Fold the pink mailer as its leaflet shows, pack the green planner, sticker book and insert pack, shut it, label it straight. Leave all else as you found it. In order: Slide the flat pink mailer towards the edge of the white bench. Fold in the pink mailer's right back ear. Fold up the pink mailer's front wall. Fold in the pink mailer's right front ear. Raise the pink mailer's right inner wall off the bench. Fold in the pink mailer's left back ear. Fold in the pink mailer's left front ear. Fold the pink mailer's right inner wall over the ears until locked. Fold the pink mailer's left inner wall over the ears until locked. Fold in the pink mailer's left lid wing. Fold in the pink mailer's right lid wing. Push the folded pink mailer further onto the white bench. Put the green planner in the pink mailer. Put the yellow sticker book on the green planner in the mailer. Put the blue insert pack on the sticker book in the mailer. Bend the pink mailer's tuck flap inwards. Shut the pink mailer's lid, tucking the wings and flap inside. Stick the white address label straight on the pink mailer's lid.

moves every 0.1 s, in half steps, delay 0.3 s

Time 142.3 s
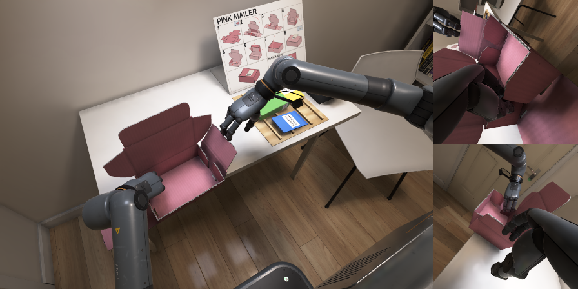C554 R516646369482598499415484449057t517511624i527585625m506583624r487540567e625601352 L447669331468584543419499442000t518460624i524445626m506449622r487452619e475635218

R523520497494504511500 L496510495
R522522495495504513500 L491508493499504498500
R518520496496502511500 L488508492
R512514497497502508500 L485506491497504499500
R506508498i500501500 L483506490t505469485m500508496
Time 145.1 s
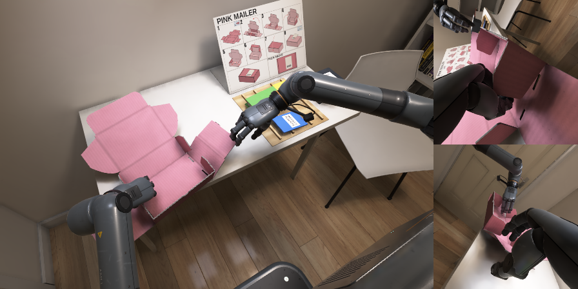C554 R523652367468595494417469454056t517511624i527583625m506583624r487540567e636606346 L442670327471585544416500446000t518453622i524446626m506453620r487451619e473633217

R497500499500502500500t500502499i500498500m500498500 L501498497t501488493i499513494m500496502r500498501
R489496490499510498500 L505488491t499499497i500503498m500490503r499492502
R481494478499518494500t500509499i500495500m500495500r500500498 L509474485t498517501i501488501m500484504r498483502
R473490468499526492500t500502500i500499500m500499500r500499500 L513460479t498527502i502480501m500474505r498481501
R463486460498532490500t500499500m500501500r500500501 L517450473t498526502i502482500
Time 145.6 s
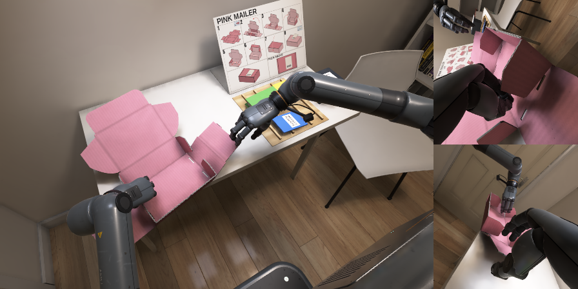C554 R522652367468595494416469455054t517512624i527582625m506582624r487540567e636606345 L442669327471585544416500446000t518454621i524445625m506453620r487451620e473633217

R459486457497534488500r500500501 L518448470t500516501i501489499r499491499
R459486457498536490500 L517448473t500506500m500496500r499493499
R459486457498538490500 L515446478i500499500e503496486
R463488460496538491500 L510446489499500498500
R463492466496538491500 L501452508494502496500t500499501i500501500
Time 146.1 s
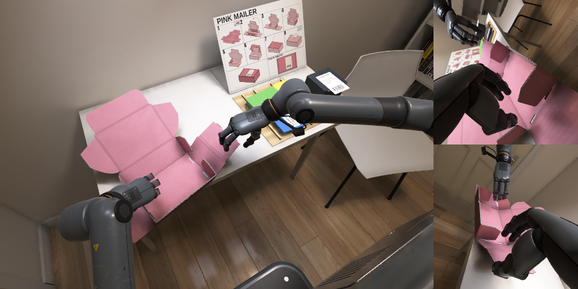C554 R514649357476597500405477480051t517513623i527581625m506581624r487540567e635605346 L446657320471585544416500446039t516481623i526425625m506426625r485429621e473631211

R466498471497536493500 L492464532489504494500
R466504473495536493500 L484478559480508489500i500501499
R468506477495538493500 L479492577474510485500t501499500
R469508479495538493500 L477496587473510483500
R469508479495536493500 L479496581474510485500
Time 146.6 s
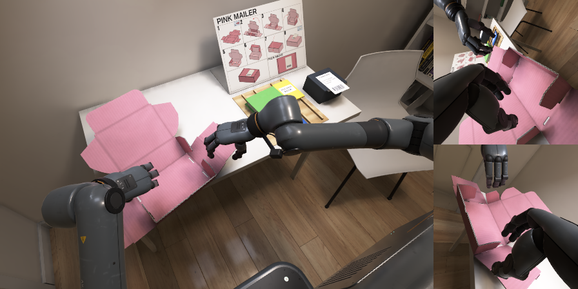C554 R504647347485599504402485514051t517513623i527581625m506581624r487540567e625616343 L447645323475588539415499448039t516481624i526425625m506426625r485425621e468629214

R470506476495534493500 L484494564480508489500
R469506474497536493500 L489496544485506491500
R469508474497536493500 L494498520
R469508474495536493500 L498498505
R470510476495534493500
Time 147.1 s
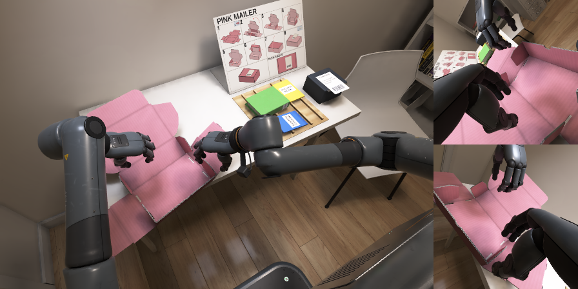C554 R495649341493600503412492547051t517513623i527581625m506581624r487540567e610625338 L442645342491598519410500456038t517480623i526426624m506426625r485425621e456618245

R473514479495530493500
R481528486498522494500
R491542493499512498500
R497552497
R500554500
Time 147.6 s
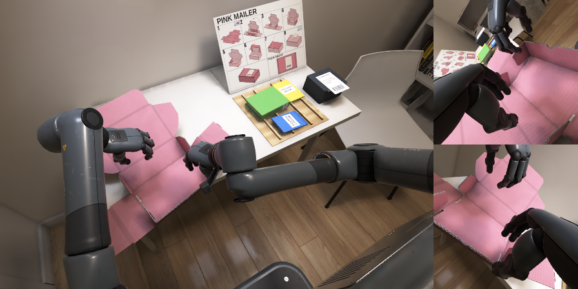C554 R488652335499600500431499572051t517513623i527581625m506581624r487540567e593628331 L442644344492598518410500456038t517480623i526426624m506426625r485425621e455616249

R501546502 L501500502
R500534500 L500500500
R499518498
hold
hold
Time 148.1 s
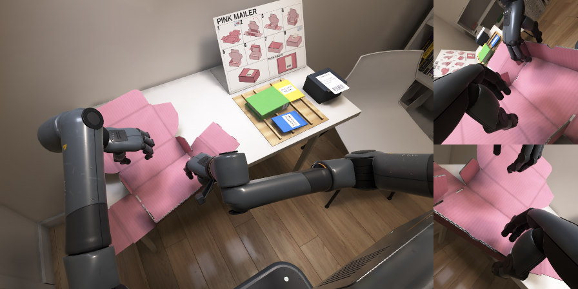C554 R487665335500600500433500574051t517513623i527581625m506581624r487540567e592631327 L442645344492598518410500456038t517480623i526426624m506426625r485425621e455616249

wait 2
L502498499
R501498502 L503496497
L503496497
hold
R502500499
hold
